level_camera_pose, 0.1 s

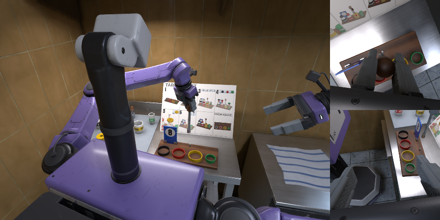R 323 308 474, -81 53 26, 24 -11 97, 94. L 106 396 738, 28 92 26, 66 1 -75, 26. Base. Camera 648, -2 48 87, 100 3 0
R581577369419553526524489597094 L526599434528592526566501425026 B500500500

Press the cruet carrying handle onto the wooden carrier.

R580577369419553525524489597094 L527612434530592524562500421000
